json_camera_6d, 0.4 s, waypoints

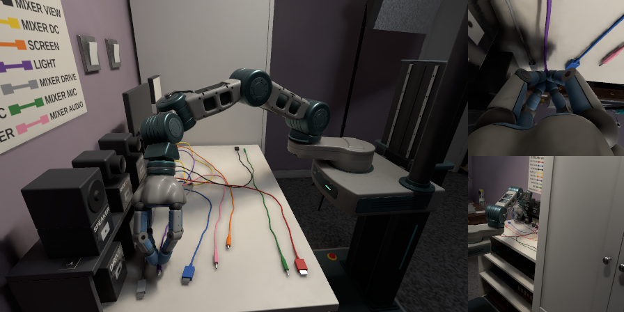R -151 199 477, 3 98 -18, 82 -12 -55, 0, tips 0 -11 159, 12 0 159, 0 8 157, -9 0 158. Base. Camera 430, 1 -92 -40
{"arm": {"position": [-0.151, 0.199, 0.477], "rotation": [0.565, 0.134, 0.814, 0.825, -0.122, -0.552], "gripper": 0.000, "thumb": [0.000, -0.011, 0.159], "index": [0.012, 0.000, 0.159], "middle": [0.000, 0.008, 0.157], "ring": [-0.009, 0.000, 0.158]}, "base": [0.000, 0.000, 0.000]}

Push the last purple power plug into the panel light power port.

{"arm": {"position": [-0.130, 0.149, 0.493], "rotation": [0.712, 0.173, 0.680, 0.698, -0.065, -0.714], "gripper": 0.000, "thumb": [0.000, 0.015, 0.142], "index": [-0.024, 0.000, 0.133], "middle": [0.000, -0.024, 0.132], "ring": [0.025, 0.000, 0.132]}, "base": [0.000, 0.000, -0.001]}
